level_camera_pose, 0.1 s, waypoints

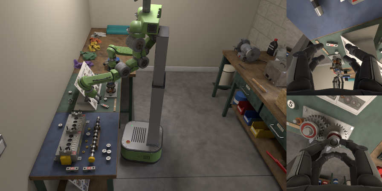R -244 1059 1804, 0 100 0, -42 0 91, 23, tips 19 -20 146, 18 19 147, -18 5 141, -18 -5 141. L -338 1051 1379, 13 91 40, -95 0 32, 55, tips 19 36 146, 18 -36 146, -18 -35 146, -18 35 147. Base. Camera 2023, 3 58 81, 100 -5 0
R439765701500600500458500591023t500500500i500500500m500500500r500500500 L416763595513591540405500532055t500500500i500500500m500500500r500500500 B500500500

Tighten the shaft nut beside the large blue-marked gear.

R439765700500600500468500595008t499535481i500454470m500471481r500529481 L416763595514590540405500532055m500501500r500499500
